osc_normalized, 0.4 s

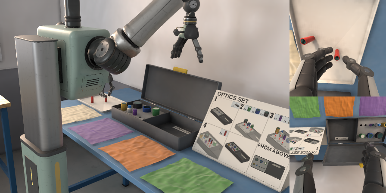R 502 -247 409, 0 0 -100, 0 100 0, 126, tips 0 -75 145, 23 74 147, 0 74 147, -23 74 147. L 534 436 57, 0 0 -100, 100 -5 0, 25, tips 0 22 145, 23 -21 146, 0 -20 146, -23 -21 146. Base. Camera -597 -1107 647, 66 69 -30, 73 -69 2

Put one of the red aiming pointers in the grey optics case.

[0.000, 0.000, 0.000, 0.000, 0.000, 0.000, -1.00, 0.000, 0.000, 0.000, 0.000, 0.000, 0.000, 0.000, 0.000, 0.000, 0.000, 0.000, 0.000, 0.002, -0.001, -0.038, 0.000, 0.000, 0.000, 0.62, 0.000, 0.009, 0.008, 0.000, 0.000, 0.000, 0.000, 0.000, 0.000, 0.000, 0.000, 0.000, 0.000, 0.000, 0.000]
